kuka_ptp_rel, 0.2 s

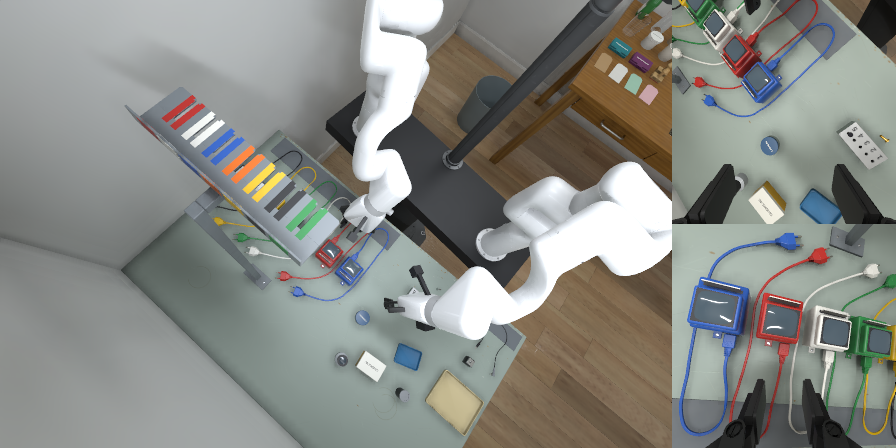R joints 1 3 38 138 -38 33 54, 439 -76 131, 34 -12 -93, 24 -95 21, 37. L joints -4 0 14 127 25 49 -132, 514 192 205, 5 -34 -94, -80 55 -24, 89. Camera 760 20 1115, -28 -13 -95, -71 70 11

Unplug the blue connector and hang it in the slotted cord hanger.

R: PTP_REL {A1 2.88, A2 2.28, A3 -0.26, A4 -0.07, A5 -10.64, A6 -2.84, A7 15.25}
L: PTP_REL {A1 0.00, A2 0.05, A3 0.00, A4 -0.04, A5 -0.01, A6 0.00, A7 -0.01}
